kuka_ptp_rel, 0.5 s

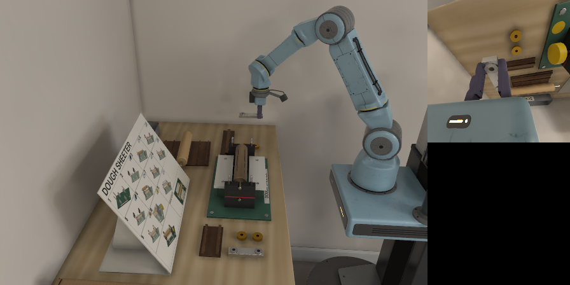R joints 19 26 -14 109 -7 55 -52, 462 -232 130, -1 0 -100, 0 100 0, 23. Torso joints 517. Base. Camera 521 1126 783, 8 -86 -50, -100 -9 -1

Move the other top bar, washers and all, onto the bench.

PTP_REL {A1 2.90, A2 9.93, A3 3.05, A4 3.82, A5 7.83, A6 -16.14, A7 1.35}
GRIP(13.1)
